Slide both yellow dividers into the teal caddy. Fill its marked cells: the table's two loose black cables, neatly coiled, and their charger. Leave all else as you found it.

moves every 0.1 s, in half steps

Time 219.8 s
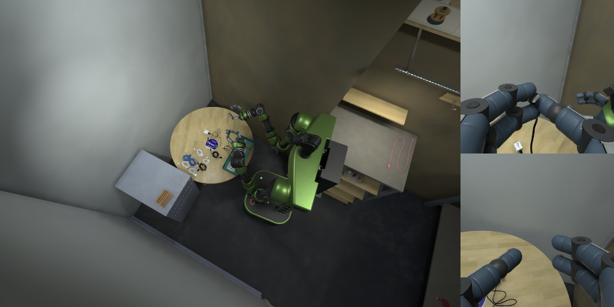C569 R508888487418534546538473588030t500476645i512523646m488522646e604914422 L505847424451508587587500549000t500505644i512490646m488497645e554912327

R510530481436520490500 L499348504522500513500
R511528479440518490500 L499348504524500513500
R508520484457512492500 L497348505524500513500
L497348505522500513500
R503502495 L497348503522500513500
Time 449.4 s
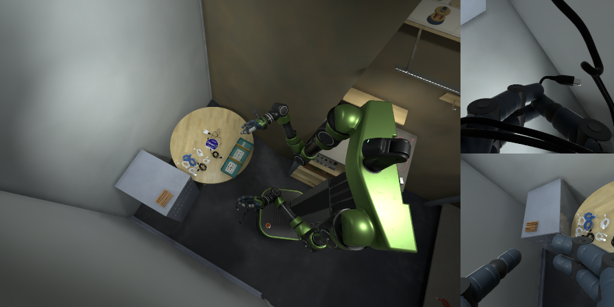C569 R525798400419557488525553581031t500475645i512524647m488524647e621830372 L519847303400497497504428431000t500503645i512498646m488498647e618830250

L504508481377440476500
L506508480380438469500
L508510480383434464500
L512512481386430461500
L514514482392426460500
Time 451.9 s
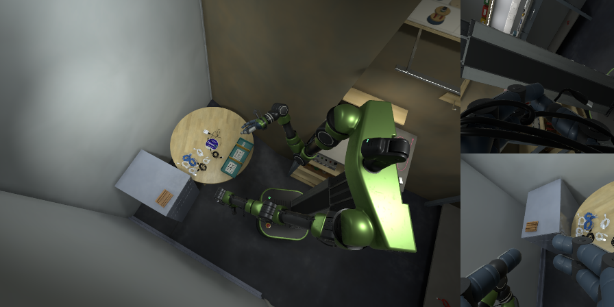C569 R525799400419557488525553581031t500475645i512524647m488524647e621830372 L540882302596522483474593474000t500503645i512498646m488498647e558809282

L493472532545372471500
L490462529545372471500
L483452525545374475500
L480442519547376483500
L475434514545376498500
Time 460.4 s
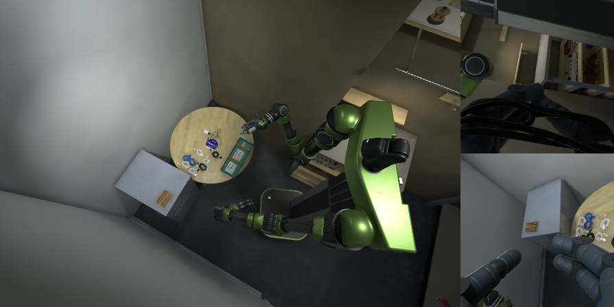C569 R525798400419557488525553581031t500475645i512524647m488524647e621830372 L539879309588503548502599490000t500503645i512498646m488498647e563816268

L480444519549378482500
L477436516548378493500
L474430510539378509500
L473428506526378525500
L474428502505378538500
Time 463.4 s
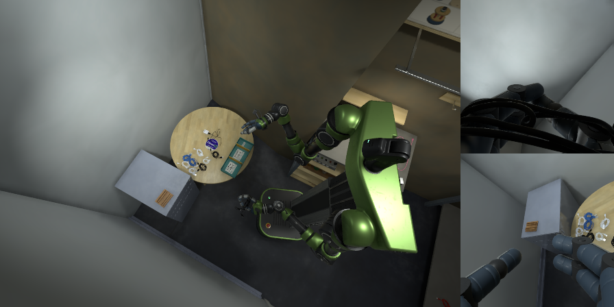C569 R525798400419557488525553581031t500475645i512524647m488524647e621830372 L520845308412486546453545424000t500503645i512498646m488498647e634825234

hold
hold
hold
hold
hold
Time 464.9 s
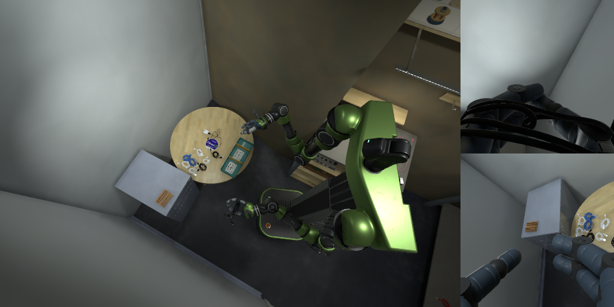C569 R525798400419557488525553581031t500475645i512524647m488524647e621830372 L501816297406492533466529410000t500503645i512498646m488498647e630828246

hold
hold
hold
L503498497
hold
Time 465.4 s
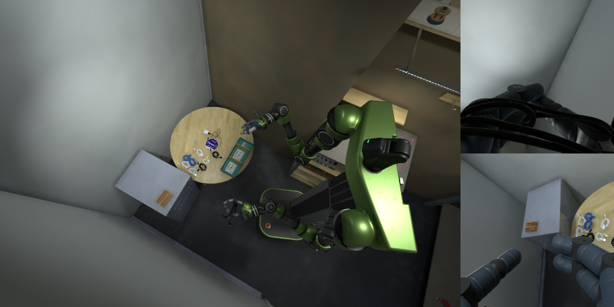C569 R525798400419557488525553581031t500475645i512524647m488524647e621830372 L498811295405493530469526409000t500503645i512498646m488498647e628829248

hold
B502499498
B509494491
B521486480
B533478467
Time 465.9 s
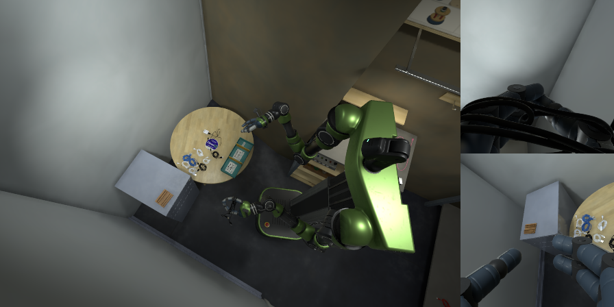C569 R525798402419557489526553581031t500475645i512524647m488524647e619830376 L497811297405493532467526409000t500503645i512498646m488498647e623829251

L491504512498500499500 B543471458
L487504515 B549466451
L492502510 B552463448
B550464449
B546468454
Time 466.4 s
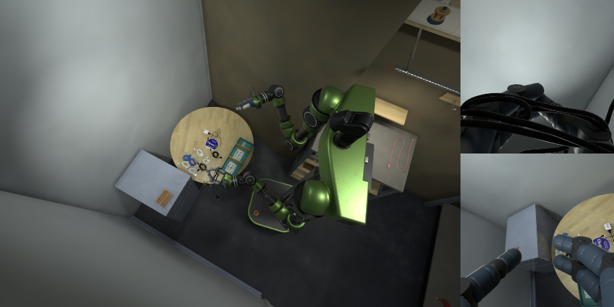C569 R519799445418558503540553575031t500475645i512524647m488524647e609830399 L472812347413494548452526416000t500503645i512498646m488498647e592829275

B538474461
B528481471
B515489484
hold
hold
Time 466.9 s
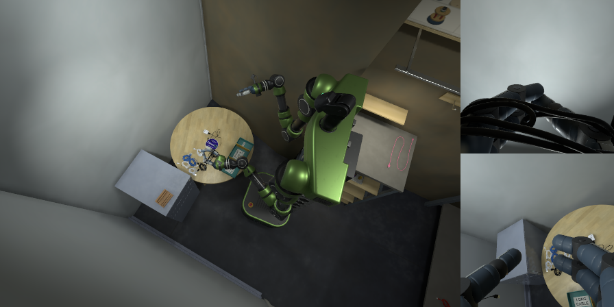C569 R521799465419557510547553571031t500475645i512524647m488524647e606830410 L466811371417494555445526421000t500503645i512498646m488498647e578828289

hold
hold
hold
hold
hold
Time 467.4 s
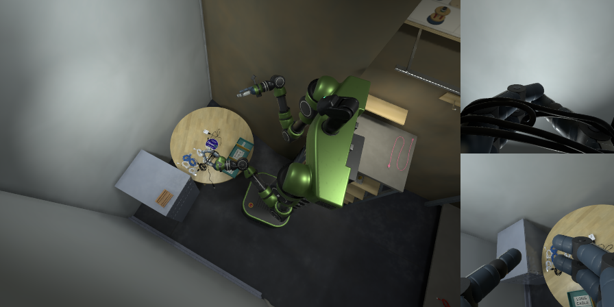C569 R521798463419557511546553571031t500475645i512524647m488524647e605830411 L466811369417493555445526421000t500503645i512498646m488498647e578829289

hold
hold
hold
hold
hold
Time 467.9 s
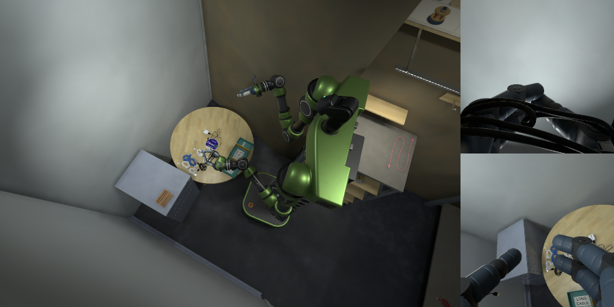C569 R521798463419557511546553571031t500475645i512524647m488524647e605830411 L466811370417493555445526421000t500503645i512498646m488498647e578829289

hold
hold
R503502497 L503502497
R503506497e500508500 L503506497e500508500
R503514497e500518500 L503516497e500518500
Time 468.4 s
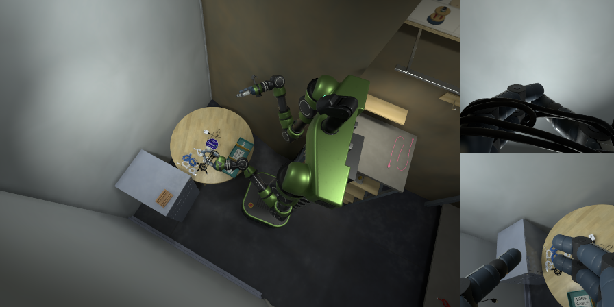C569 R521799464419557511546553571031t500475645i512524647m488524647e606830410 L466812370417493555445526421000t500503645i512498646m488498647e578829289

R501524498e499528502 L501524498e499528502
R501534498e499536502 L502534500e498536500
R502542500e500544500 L502542500e500544500
R502550500e500550500 L502550500e500550500
R501556498e501554498 L501556498e502552500
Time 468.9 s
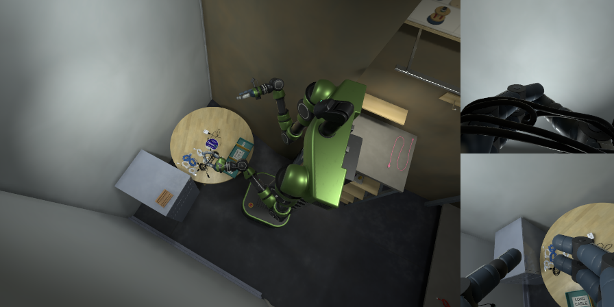C569 R521805464419557511547553571031t500475645i512524647m488524647e605838410 L466818370417494555445526421000t500503645i512498646m488498647e578836289

R503564497e504554493 L501564498e501554498
R503562497e504554493 L503562497e501554498
R501556498e501554498 L501556498e500554500
R501550498e499554502 L501550498e500554500
R501552498e500554500 L501552498e500554500
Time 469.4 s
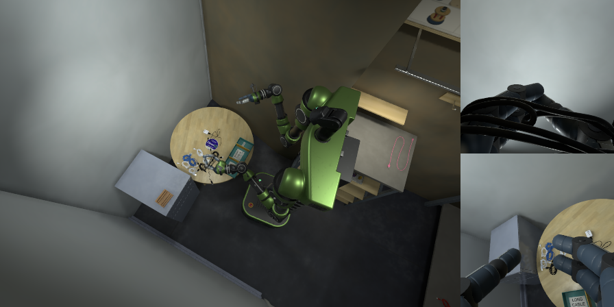C569 R521819464419557511546553571031t500475645i512524647m488524647e606849409 L466832370417494555445526421000t500503645i512498646m488498647e578848289

R502550500e500554502 L501550498e500554500
R502552500e500554500 L503552497e500554500
R502552500e500554500 L502552500e500554500
R503552497e500554500 L502552500e500554500
R501552498e500554500 L502554500e500554500
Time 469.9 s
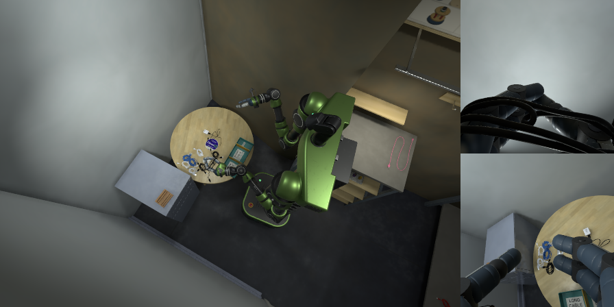C569 R521829464419557511546553571031t500475645i512524647m488524647e606861409 L466842370417494555445526421000t500503645i512498646m488498647e578859289

R501552498e500554500 L501552498e500554500
R501550498e499554502 L501550498e500554500
R501552498e500554500 L501552498e500554500
R503552497e500554500 L501552498e500554500
R502552500e500554500 L503552497e500554500
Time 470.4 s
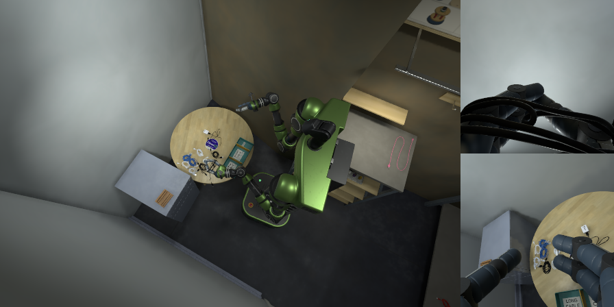C569 R521842464419557511547553571031t500475645i512524647m488524647e606872409 L466855370417494555445526421000t500503645i512498646m488498647e578870289

R504554499e500554500 L503554497e500554500
R502552500e500554500 L504552499e500554500
R501552498e500554500 L502552500e500554500
R501550498e499554502 L502550500e498554500
R501552498e500554500 L501552498e500554500
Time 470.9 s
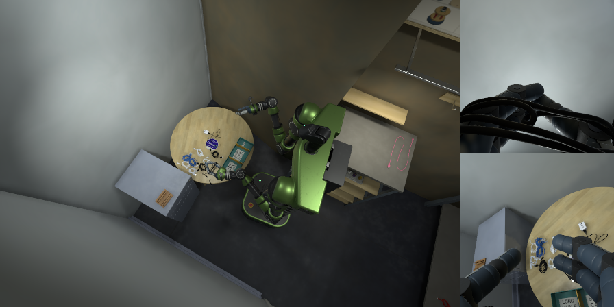C569 R521852464419557511547553571031t500475645i512524647m488524647e606883410 L466865370417493555445526421000t500503645i512498646m488498647e578881289

R501550498e500554500 L501552498e500554500
R501552498e500554500 L501554498e500554500
R504554499e500554500 L502554500e500554500
R504552499e500554500 L502552500e500554500
R502552500e500554500 L502550500e500554500
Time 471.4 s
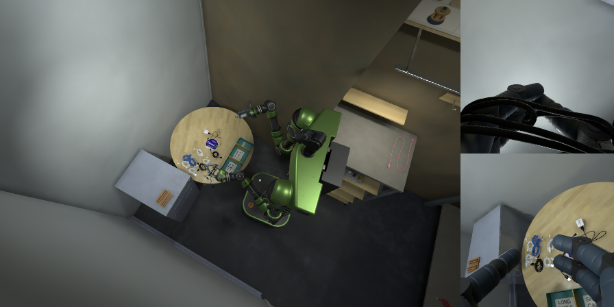C569 R521865464419557511546553571031t500475645i512524647m488524647e606895409 L466878370417493555445526421000t500503645i512498646m488498647e578893289

R501550498e500554500 L501550498e500554500
R501554498e500554500 L501554498e500554500
R501552498e500554500 L501552498e500554500
R501552498e500554500 L501552498e500554500
R502550500e500554502 L502550500e500554500
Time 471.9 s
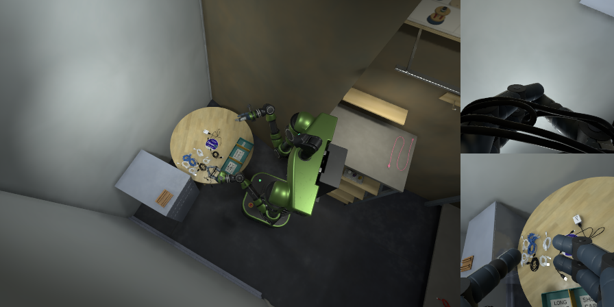C569 R521876464419557511547553571031t500475645i512524647m488524647e606906409 L466889370417494555445526421000t500503645i512498646m488498647e578904289

R502552500e500554500 L502552500e500554500
R502552500e500554500 L502552500e500554500
R501552498e500554500 L501552498e500554500
R501550498e499554502 L501550498e500554500
R501544498e497554505 L501546498e500554500
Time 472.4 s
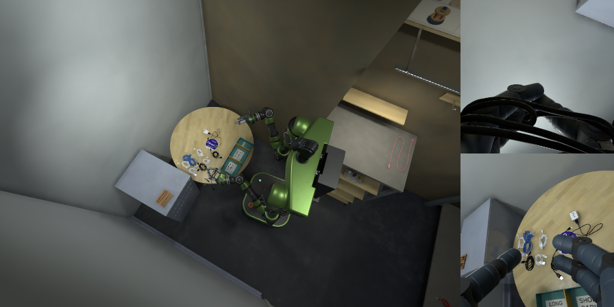C569 R521886464419557511547553571031t500475645i512524647m488524647e606917410 L466899370417493555445526421000t500503645i512498646m488498647e578915289

R502538500e496550509 L502538500e499552502
R502530500e497540507 L502530500e499542502
R502520500e499528502 L502520500e498528500
R503512497e500514500 L501512498e500514500
hold
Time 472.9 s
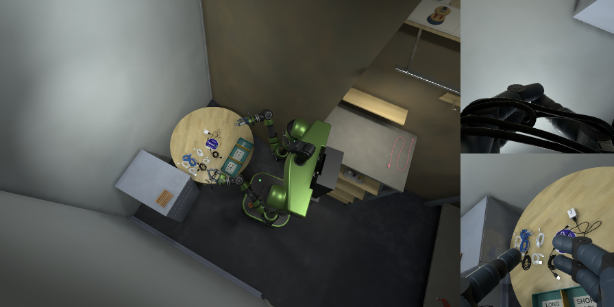C569 R521893464419557511546553571031t500475645i512524647m488524647e605925411 L466906370417493555445526421000t500503645i512498646m488498647e578923289

hold
hold
hold
hold
L530508532500508500500
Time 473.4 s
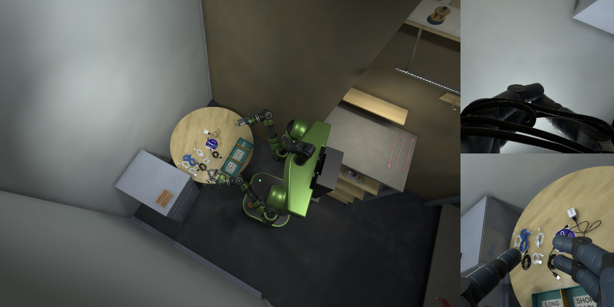C569 R521893464419557511547553571031t500475645i512524647m488524647e605925411 L466906370417494555445526421000t500503645i512498646m488498647e578924289

L559518566500518500500
L584526593500526500500
L589526600500528500500
L590528602500528500500
L590528602500528500500
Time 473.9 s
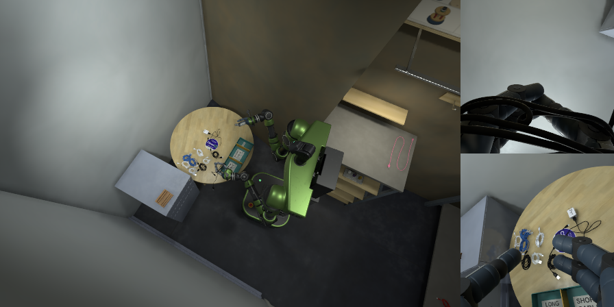C569 R521893464419557511547553571031t500475645i512524647m488524647e605925411 L481911387426494567434526430000t500503645i512498646m488498647e574924287

L590526602500528502500
L590526602500530500500
L589528600500530500500
L590528602500530500500
L589528600500528500500
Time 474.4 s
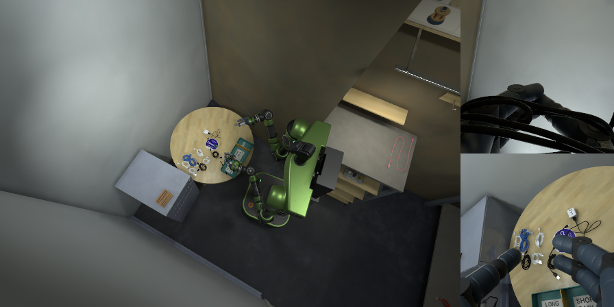C569 R521893464419557511547553571031t500475645i512524647m488524647e605925411 L498916407440493579422526443000t500503645i512498646m488498647e569925291

L584524595500526500500
L561516568500520500500
L533508535
hold
hold
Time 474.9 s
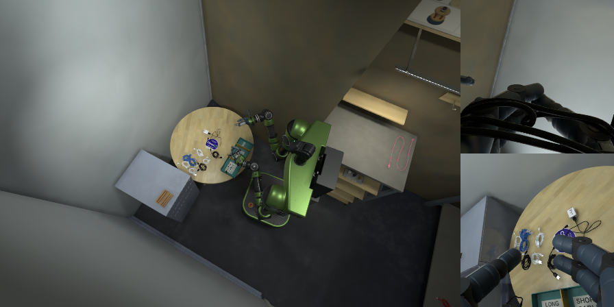C569 R521894464419557511546553571031t500475645i512524647m488524647e605925411 L512920422451493587415526455000t500503645i512498646m488498647e567925297

hold
hold
hold
hold
hold
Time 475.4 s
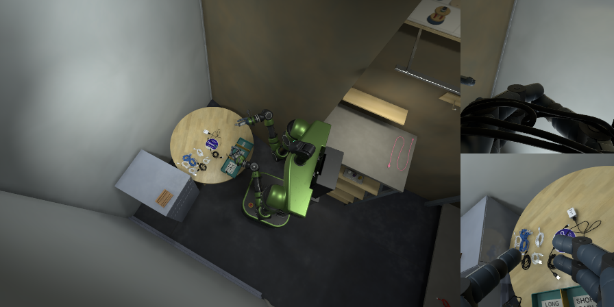C569 R521894464419557511547553571031t500475645i512524647m488524647e605925411 L511921422452493587415526455000t500503645i512498646m488498647e567925296

hold
hold
hold
hold
hold
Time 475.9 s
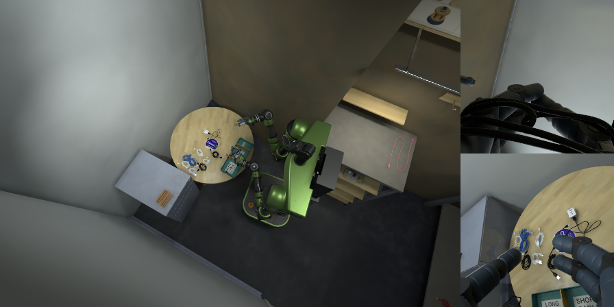C569 R521894464419557511547553571031t500475645i512524647m488524647e605925411 L511921422452493587415526455000t500503645i512498646m488498647e567925296

L509494510
L515490521
L520486532
L522486534
L522486534
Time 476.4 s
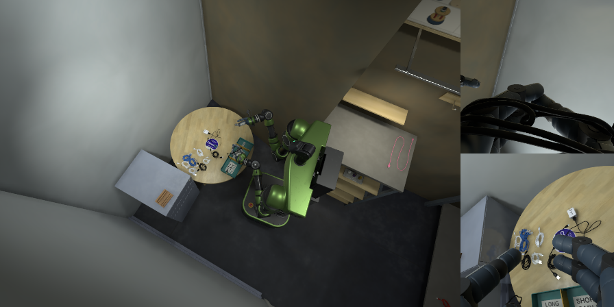C569 R521894464419557511547553571031t500475645i512524647m488524647e605925411 L514919427452493587415526455000t500503645i512498646m488498647e566925301

L522486532
L515490521
hold
hold
hold
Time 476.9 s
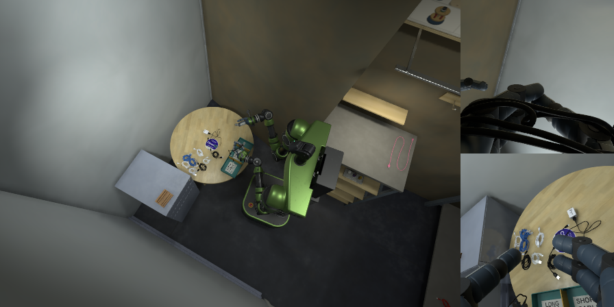C569 R521894464419557511546553571031t500475645i512524647m488524647e605925411 L517917431452493587415526455000t500503645i512498646m488498647e566925305

hold
hold
hold
hold
hold
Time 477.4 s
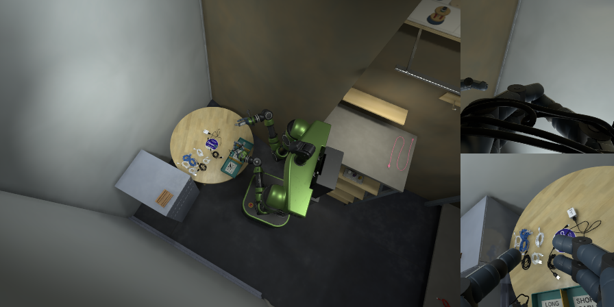C569 R521894464419557511546553571031t500475645i512524647m488524647e605925411 L517917431452493587415526455000t500503645i512498646m488498647e566925305

hold
hold
hold
hold
hold
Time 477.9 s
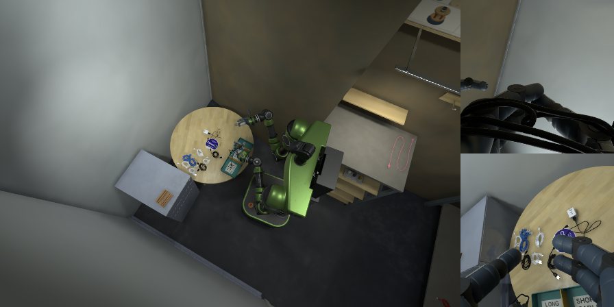C569 R521894464419557511546553571031t500475645i512524647m488524647e605925411 L517917431452493587415526455000t500503645i512498646m488498647e566925305

hold
hold
hold
hold
hold
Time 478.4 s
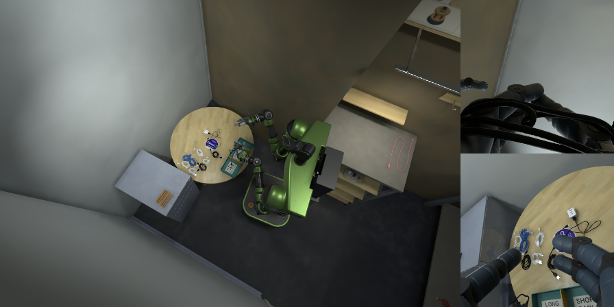C569 R521894464419557511546553571031t500475645i512524647m488524647e605925411 L517917431452493587415526455000t500503645i512498646m488498647e566925305

hold
hold
hold
hold
hold
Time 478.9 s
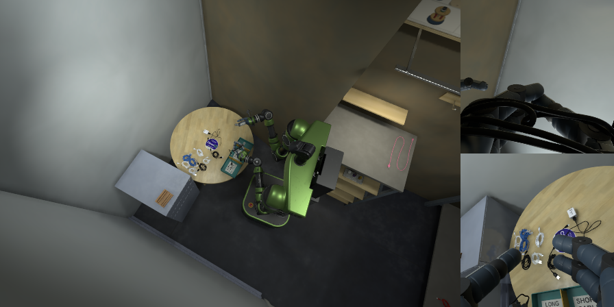C569 R521894464419557511546553571031t500475645i512524647m488524647e605925411 L517917431452493587415526455000t500503645i512498646m488498647e566925305

hold
hold
hold
hold
L504518499
L505536503498500499500
